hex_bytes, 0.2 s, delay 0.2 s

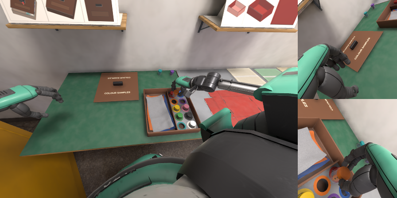R 190 443 402, 1 99 17, -57 -13 81, 25, tips 14 27 124, 24 66 126, 7 66 125, -11 43 56, -22 42 50. L -348 331 200, 11 97 21, -44 24 -87, 50, tips 15 -14 124, 21 -79 126, 4 -79 125, -13 -79 122, -28 -82 109. Base. Head -30 48. Camera 558, 4 80 61, 100 -5 0

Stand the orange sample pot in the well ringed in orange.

8267C68AA800800800E5180080080080080080080080080080080080080080080080080080080080080079A800800800800800800800800800800800800800800800800800800800800
